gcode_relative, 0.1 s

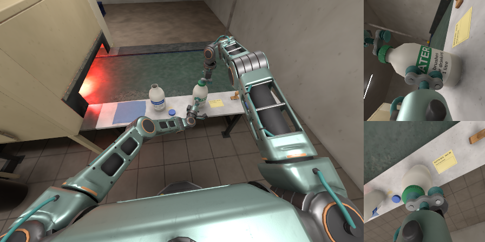R 724 -244 211, 0 0 -100, -26 -96 0, 0. L 678 -193 92, 88 -47 0, -1 -1 -100, 40. Camera 120 -9 716, 55 -7 -83, -13 -99 0

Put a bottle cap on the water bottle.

T1 G91 G1 X-1.3 Y-0.1 Z0.0 A-0.1 B-0.4 C-2.1 S0.0
T2 G91 G1 X1.9 Y-1.0 Z0.7 A0.0 B0.0 C0.0 S0.0
